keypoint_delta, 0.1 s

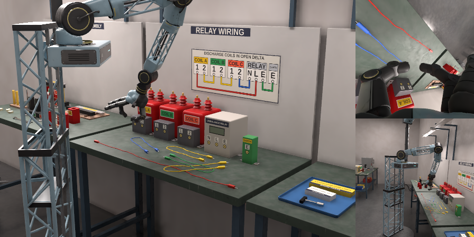R -269 586 2344, -42 87 26, -89 -45 8, 22, tips 0 -24 158, 30 125 157, 0 21 160, -30 125 157. Base. Camera 763, 0 24 97, 100 0 0

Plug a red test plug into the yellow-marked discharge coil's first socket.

R454516535517505500505510480t500500500i500500499m500500500r500500499 B500500500
